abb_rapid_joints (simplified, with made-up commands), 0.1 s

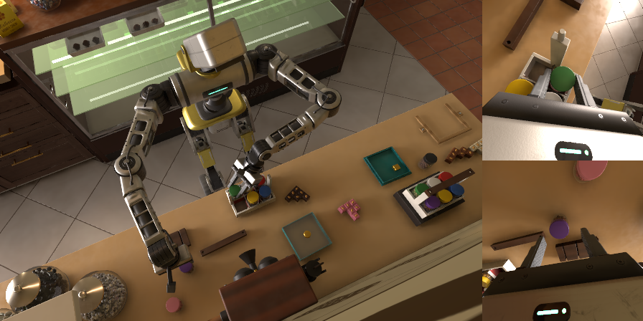R joints 96 34 -101 42 -81 89 7, 597 -352 112, 0 0 -100, 1 -100 0, 68. L joints 87 26 -100 109 -105 40 14, 409 -75 71, 17 -63 -76, -97 -26 0, 45. Torso joints 426. Base. Camera 852 -161 1165, -45 13 -89, 39 92 -7
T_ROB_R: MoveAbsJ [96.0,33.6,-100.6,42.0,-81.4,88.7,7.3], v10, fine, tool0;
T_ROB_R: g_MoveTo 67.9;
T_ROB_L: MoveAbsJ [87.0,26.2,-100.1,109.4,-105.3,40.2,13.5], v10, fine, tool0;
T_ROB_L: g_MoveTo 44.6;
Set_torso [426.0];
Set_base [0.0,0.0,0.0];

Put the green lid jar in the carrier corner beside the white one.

T_ROB_R: MoveAbsJ [96.0,33.5,-100.6,41.9,-81.4,88.7,7.2], v10, fine, tool0;
T_ROB_L: MoveAbsJ [86.6,26.1,-100.2,109.2,-105.8,40.0,13.6], v30, fine, tool0;
T_ROB_L: g_MoveTo 34.7;
